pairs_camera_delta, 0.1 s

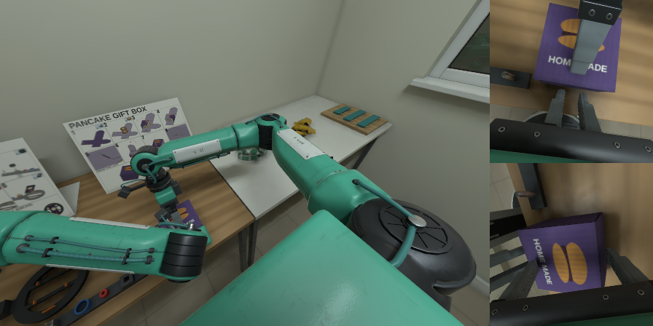R -224 175 539, 20 87 44, -54 -28 79, 104. L -169 237 488, -29 34 89, 82 -40 41, 21. Base. Camera 570, 0 -73 -69

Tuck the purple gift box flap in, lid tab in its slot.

R: position x=-1 y=-16 z=-10 rotation rx=+0.3 ry=+0.0 rz=+0.4 | L: position x=-16 y=-10 z=-29 rotation rx=-1.6 ry=+2.6 rz=+0.1 grip=+3 | base forward=+0 left=+0 turn_left=+0.0
